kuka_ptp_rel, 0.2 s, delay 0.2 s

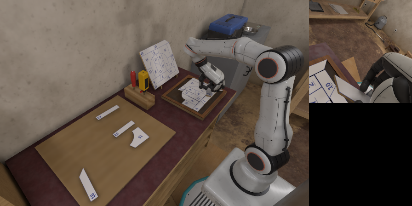R joints 15 14 97 -64 118 100, 463 -215 99, 2 0 -100, -88 -48 -2, 11, tips 25 44 155, 25 89 156, 9 64 89, -15 61 79, -31 59 72. Torso joints 408. Base. Camera 80 575 744, 54 -50 -67, -68 -74 1

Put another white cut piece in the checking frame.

PTP_REL {A1 4.01, A2 3.66, A3 -1.83, A4 2.10, A5 -0.91, A6 4.18}
GRIP(0.0)
